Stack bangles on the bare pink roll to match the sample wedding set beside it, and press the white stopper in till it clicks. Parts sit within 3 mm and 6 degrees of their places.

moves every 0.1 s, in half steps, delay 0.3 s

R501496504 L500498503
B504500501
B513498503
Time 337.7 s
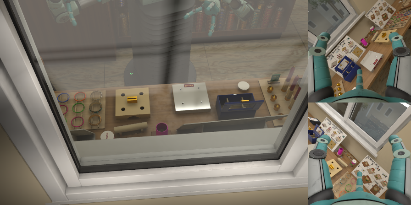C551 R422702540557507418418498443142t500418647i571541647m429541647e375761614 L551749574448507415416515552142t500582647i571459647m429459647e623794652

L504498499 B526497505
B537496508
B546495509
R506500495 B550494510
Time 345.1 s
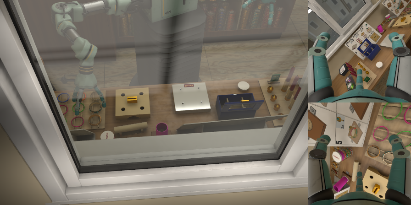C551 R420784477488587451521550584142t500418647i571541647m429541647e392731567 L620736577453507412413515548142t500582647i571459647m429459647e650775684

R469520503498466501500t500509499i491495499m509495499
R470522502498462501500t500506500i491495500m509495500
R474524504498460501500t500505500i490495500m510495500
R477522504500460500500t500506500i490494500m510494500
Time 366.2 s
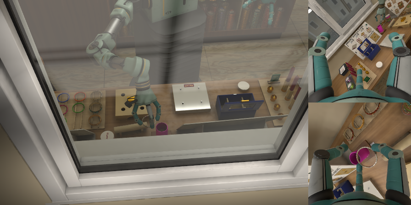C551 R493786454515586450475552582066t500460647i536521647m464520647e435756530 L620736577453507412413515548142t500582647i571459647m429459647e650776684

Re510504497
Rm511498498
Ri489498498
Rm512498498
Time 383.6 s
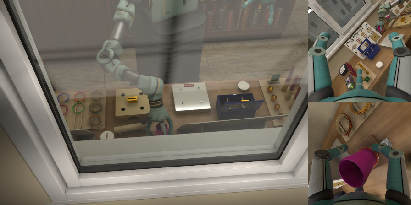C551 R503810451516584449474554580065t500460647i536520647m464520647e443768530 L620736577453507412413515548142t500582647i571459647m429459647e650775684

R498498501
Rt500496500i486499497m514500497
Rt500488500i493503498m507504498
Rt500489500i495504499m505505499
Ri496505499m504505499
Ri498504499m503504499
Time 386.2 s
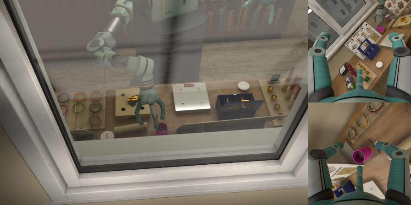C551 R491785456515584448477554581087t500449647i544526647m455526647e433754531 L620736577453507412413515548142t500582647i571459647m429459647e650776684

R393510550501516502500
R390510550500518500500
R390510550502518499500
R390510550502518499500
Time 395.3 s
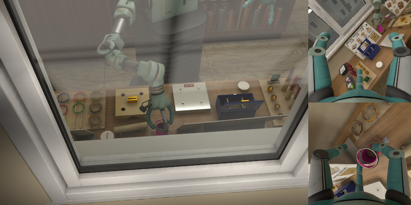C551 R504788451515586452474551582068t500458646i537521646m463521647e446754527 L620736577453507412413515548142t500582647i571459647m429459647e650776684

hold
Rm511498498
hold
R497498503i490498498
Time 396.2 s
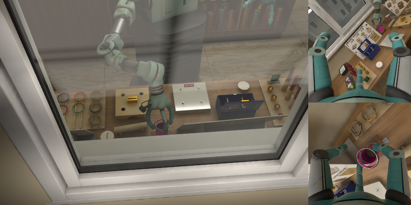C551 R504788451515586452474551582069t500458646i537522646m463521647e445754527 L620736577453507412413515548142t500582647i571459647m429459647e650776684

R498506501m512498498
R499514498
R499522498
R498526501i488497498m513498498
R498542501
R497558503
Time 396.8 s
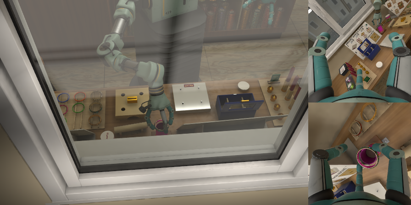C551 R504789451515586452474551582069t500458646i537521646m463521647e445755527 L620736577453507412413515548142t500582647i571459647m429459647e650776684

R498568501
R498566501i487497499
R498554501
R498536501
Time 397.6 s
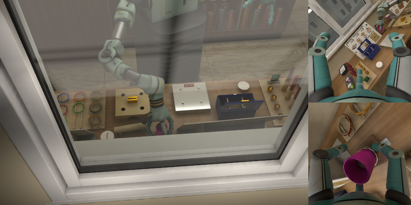C551 R504809451515586452474551582068t500458646i537521647m463521647e445766529 L620736577453507412413515548142t500582647i571459647m429459647e650775684

hold
Rt500496500i490501497m510501498
Rt500490500i496504498m504504499
Ri498505498m502505499
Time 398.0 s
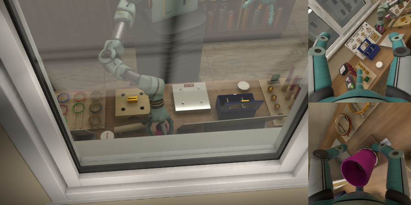C551 R504809451515586452474551582068t500458646i537520647m463521647e445766529 L620736577453507412413515548142t500582647i571459647m429459647e650775684

Ri499505499m501505499
Ri500503500m500505500
Ri501503500m499504500
Ri503502500m497503500
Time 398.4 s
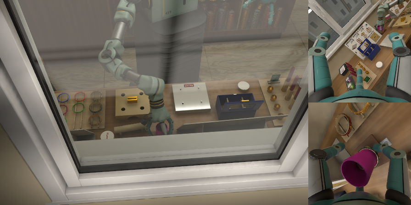C551 R504809451515586452474551582076t500450646i538524646m462523646e445766529 L620736577453507412413515548142t500582647i571459647m429459647e650775684

Ri503502500m497502500
Ri505500501m495499500
Ri504499501
R498494501i503498501m496498501
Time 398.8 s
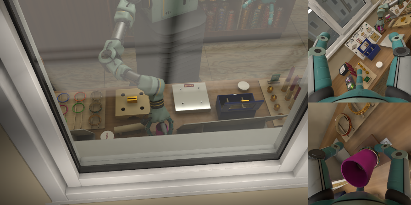C551 R504809451515586452474551582083t500448646i540527646m460528646e445766529 L620736577453507412413515548142t500582647i571459647m429459647e650776684

R498476501i502499500
R498450501m499499500
R498416501
R493394504
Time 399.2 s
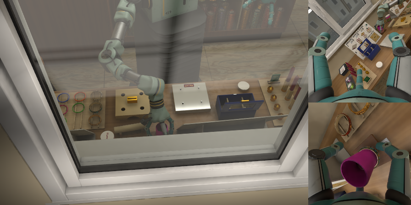C551 R504809451515586452474551582087t500448646i544526647m455527647e445765529 L620736577453507412413515548142t500582647i571459647m429459647e650776684

R471396509
R441416517
R408452521500504500500
R387484525499506498500
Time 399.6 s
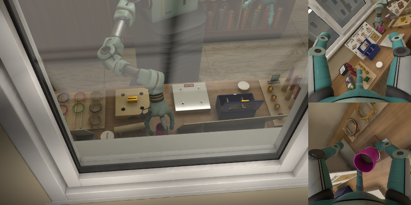C551 R503796451515586451474551582087t500448646i545526646m455526646e445759528 L620736577453507412413515548142t500582647i571459647m429459647e650776684

R376506527500510500500
R374514529500510500500
R377514529500512500500
R380516529500512500500
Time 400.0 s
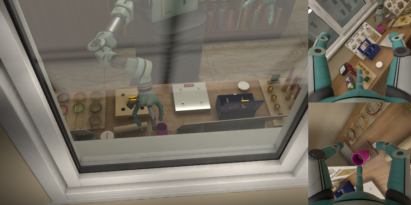C551 R486786454514586450477551583087t500448646i545526646m455526646e428754533 L620736577453507412413515548142t500582647i571459647m429459647e650776684

R380516529500512500500
R379516530500512500500
R377516529499512498500
R377516529499512498500
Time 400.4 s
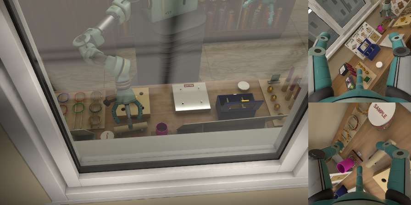C551 R465789458510586449482552584087t500448646i545526646m455526646e415755541 L620736577453507412413515548142t500582647i571459647m429459647e650776684

R379516527500514500500
R380516529500514500500
R380516529500512500500
R379516530498512501500
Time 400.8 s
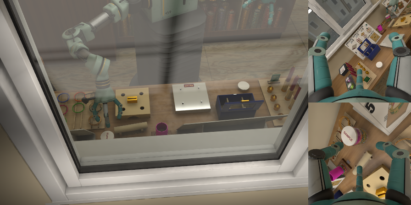C551 R439793464506585448490552585087t500448646i545526646m455526646e399754555 L620736577453507412413515548142t500582647i571459647m429459647e650776684

R377516529498512501500
R379516530500512500500
R379516530500510500500
R382516528500508500500
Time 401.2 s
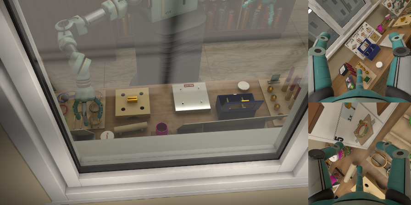C551 R416796469501585448497552585087t500448646i545526646m455526646e390750567 L620736577453507412413515548142t500582647i571459647m429459647e650775684

R393524526
R413530522500504500500
R445532516
R474528506
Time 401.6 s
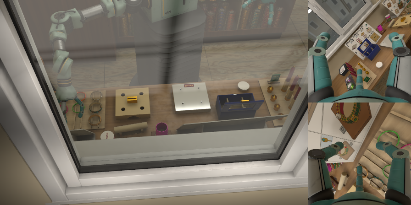C551 R396800473499585448502552585087t500448646i545526646m455526646e386747573 L620736577453507412413515548142t500582647i571459647m429459647e650775684

R493516504498500501500
R500506503
hold
hold
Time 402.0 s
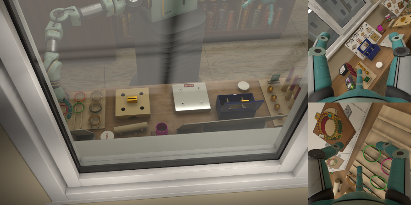C551 R383806475498585448503552585087t500448646i545526646m455526646e385746576 L620736577453507412413515548142t500582647i571459647m429459647e650775684

hold
hold
hold
R501496502
R504496502
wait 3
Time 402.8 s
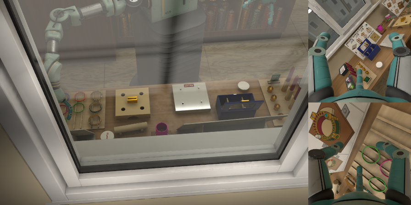C551 R383807475498585447503553585087t500448646i545526646m455526646e385746576 L620736577453507412413515548142t500582647i571459647m429459647e650775684

R501506502t500504500i497498500m503498500
R501518502t500509500i490494499m510494499
R503528503t500503500i497498500m503498500
R503532503t500510499i488493498m512493498
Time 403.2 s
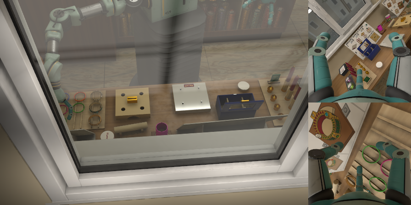C551 R384807475498585447503553585087t500448646i545526646m455526646e385746576 L620736577453507412413515548142t500582647i571459647m429459647e650775684

R501528502t500497501i503501501m497502501
R500520503
R500510503t500495501
Rt500498500
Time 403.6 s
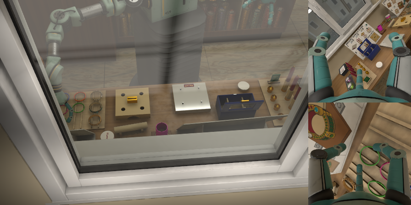C551 R384813475498585448503553585067t500457646i536520646m465520646e385747575 L620736577453507412413515548142t500582647i571459647m429459647e650775684

Ri501502500
Rm498502500
hold
Rt500497500i504504500m495504500
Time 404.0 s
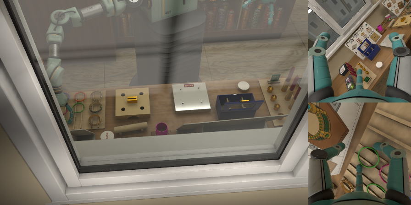C551 R384815475498585447503553585077t500452647i541522647m460522647e385748575 L620736577453507412413515548142t500582647i571459647m429459647e650775684

Ri505505500m494505500
R498498501m494505500
Ri505505500m494505500
Rm495505500
Ri504504500
R500502503
hold
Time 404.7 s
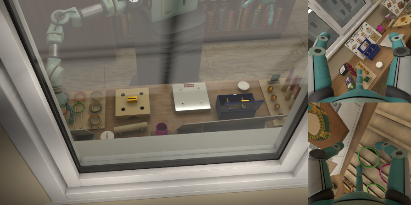C551 R384814475498585447503553585085t500449647i544525646m456525646e385748575 L620736577453507412413515548142t500582647i571459647m429459647e650775684

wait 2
Rt500508499i493497500m507497500
Rt500503499i496498500m505498500
Rt500514498i481490497m519490497
Rt500526494i467481490m533482490
Rt500535489i459477481m541477481
Rt500523492i465483485m535483485
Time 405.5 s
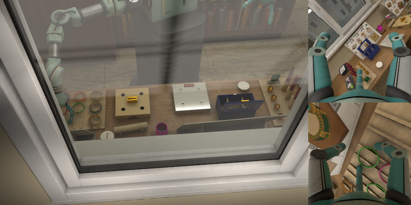C551 R384815476498585447503553585078t500454646i541523646m459523646e385748575 L620736577453507412413515548142t500582647i571459647m429459647e650775684

R500484503t500483505i501508502m500509502
R500464503t500474509i502514503m499515503
R517442498i502516503m499516503
R546428492i500510501m500509501
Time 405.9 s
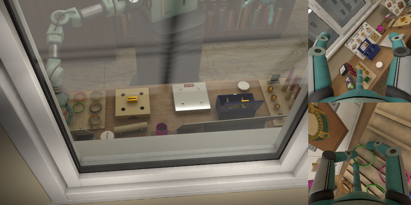C551 R384815475498585448503553585040t500486637i535506644m465507644e385748575 L620736577453507412413515548142t500582647i571459647m429459647e650775684

R579434485500498500500i497508500m501505500
R601450479500496500500m502502500
R614466476500492500500i496502500m502500500
R618474475500490500500i496500500m503498500
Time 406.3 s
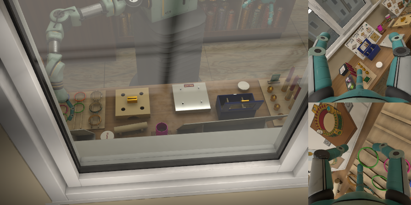C551 R389805474498585447503553585069t500460646i538523647m463524647e385746576 L620736577453507412413515548142t500582647i571459647m429459647e650775684

R618476475500490500500i495499499
R620476477500488500500i495498499m504496499
R620476477500488500500i495497499
R620474477500486500500i495496499m505496499e548518436
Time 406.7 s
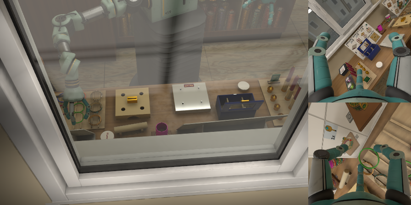C551 R410799470500585448499552585070t500460646i536526647m463525647e388749569 L620736577453507412413515548142t500582647i571459647m429459647e650775684

R618474475499486498500i495495499m506497499e550514439
R618474475499486498500i495495499m506497499e556510436
R618476475500486500500i495495499m507497499
R618476475500486500500
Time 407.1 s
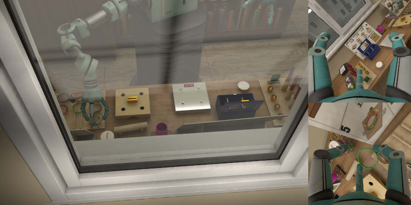C551 R433795465504585448492552585068t500460646i535524647m463522647e396754559 L620736577453507412413515548142t500582647i571459647m429459647e650775684

R620476477500486500500i494497499m507498499
R620476477500486500500
R618476475500488500500
R618476475500488500500i493498499
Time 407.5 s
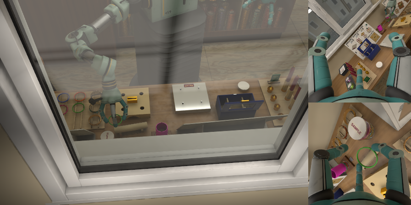C551 R458790460510585449483552584065t500460646i536520647m464520647e410756545 L620736577453507412413515548142t500582647i571459647m429459647e650775684

R618480475497490500500m507499498
R620484477497490500500i492499499
R612492480m508499498
R602496484500496500500m508499499
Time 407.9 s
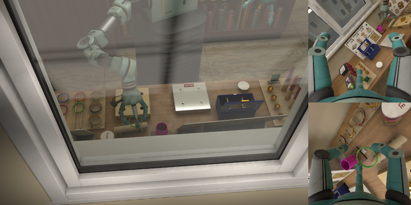C551 R478787456514585450478552582065t500460646i536519647m464520647e422755537 L620736577453507412413515548142t500582647i571459647m429459647e650775684

R578506486i491500499
R546514492
R519514497
R504508502i491499499
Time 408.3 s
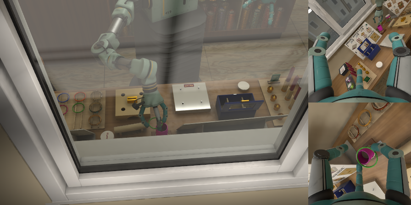C551 R499786452515585450474552581065t500460646i536519647m464520646e439754529 L620736577453507412413515548142t500582647i571459647m429459647e650775684

Rm509499499
Ri490499499
hold
Rm510499499
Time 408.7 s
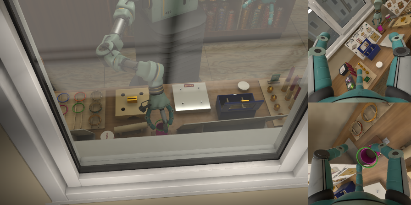C551 R504788451515585450474552581065t500460646i536520647m464520646e444755527 L620736577453507412413515548142t500582647i571459647m429459647e650775684

hold
Ri490499498
Rm511499499
hold
R496498501i489499498
hold
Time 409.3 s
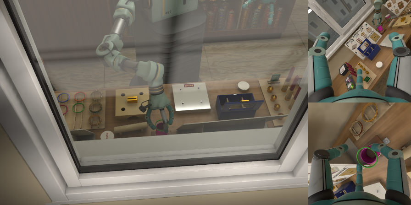C551 R504788451516585450474552581065t500460646i536520647m464520647e444755527 L620736577453507412413515548142t500582647i571459647m429459647e650776684

R496498501m512498498
hold
hold
Ri489499497
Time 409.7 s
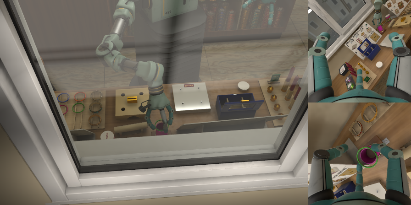C551 R503789451516585450474553581065t500460646i535520647m464520647e444755527 L620736577453507412413515548142t500582647i571459647m429459647e650776684

Rm513498497
R498504501
R498512501i488499498
R498518501i488498498
R498524501
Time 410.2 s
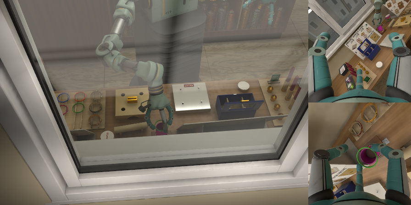C551 R503789451515585450474552581065t500460646i536520646m464520647e444755527 L620736577453507412413515548142t500582647i571459647m429459647e650776684

R498536501i487498498
R498548501
R497558503m513498497
R498558501i486498498
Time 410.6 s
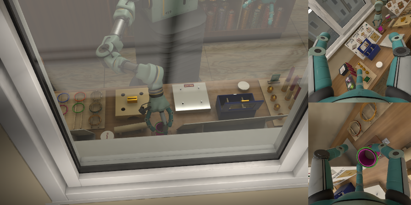C551 R503793451515585450474552581065t500460646i536520646m465520647e444757528 L620736577453507412413515548142t500582647i571459647m429459647e650776684

R498548501
R498532501
hold
R498504504i485497497
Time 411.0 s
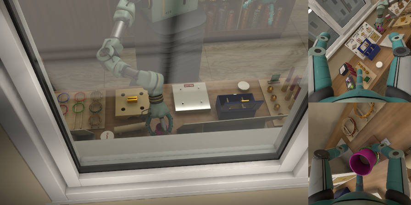C551 R503805451515585450474552581065t500460646i536521647m465520647e444764529 L620736577453507412413515548142t500582647i571459647m429459647e650776684

Rm513499497
R498498501
hold
Rt500495501i489500498m509501498
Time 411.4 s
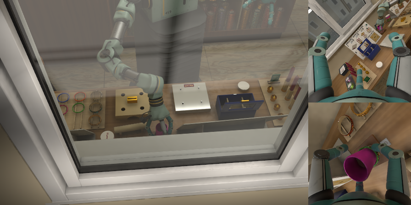C551 R503807451516585450474553581065t500460646i536520647m465520646e443766529 L620736577453507412413515548142t500582647i571459647m429459647e650775684

Rt500490501i495503499m503505499
Rt500491500i496504499m502506499
Ri498504499m501505499
Ri499503499m500503500
Rt500499500i501503499m499503500
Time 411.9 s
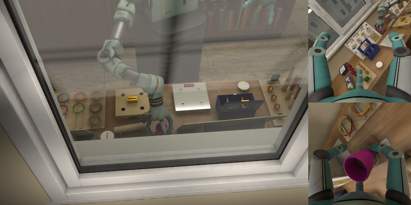C551 R503807451515585450474552581072t500454647i536522647m463523646e444766529 L620736577453507412413515548142t500582647i571459647m429459647e650775684

Ri502502499m498502500
Ri503502500m498501500
Ri504501500m497500500
Ri505500501m496499501
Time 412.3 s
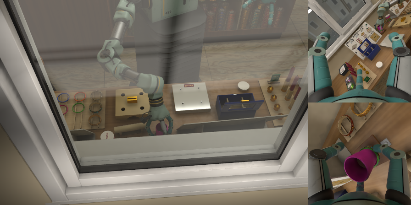C551 R503807451516585450474553581077t500450647i536525646m462526646e444766529 L620736577453507412413515548142t500582647i571459647m429459647e650776684

R498494501i504499501m496498501
R498478501i503499501
R498456501m499499500
R498422501
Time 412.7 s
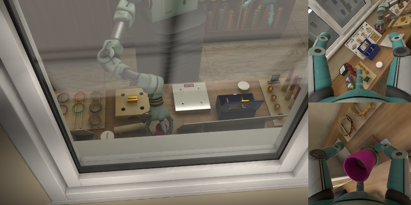C551 R503807451515585450474552581083t500450647i541526646m458526646e443766529 L620736577453507412413515548142t500582647i571459647m429459647e650776684

R494400505
R469404513
R437426522500502500500
R407462530502504499500
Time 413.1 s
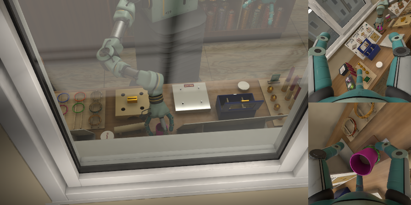C551 R503800451516585450474553581084t500450647i543525647m457525647e444762528 L620736577453507412413515548142t500582647i571459647m429459647e650776684

R394490536502506499500
R386512539503508500500
R388520541501510502500
R389524540501510502500
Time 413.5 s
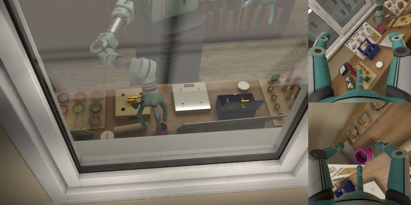C551 R491786455515585450476553582084t500450647i543525647m457525647e430754532 L620736577453507412413515548142t500582647i571459647m429459647e650776684

R389524540503510500500
R389524540502510499500
R389524540502510499500
R390524541503508500500
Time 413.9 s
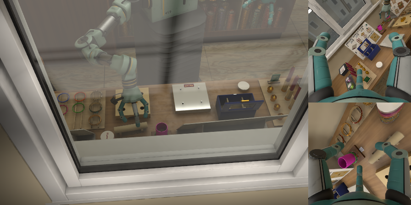C551 R470790462511585449480552583084t500450647i543525647m457525647e413756542 L620736577453507412413515548142t500582647i571459647m429459647e650776684

R390524541503508500500
R390524541501508502500
R392526540500508500500
R406532535
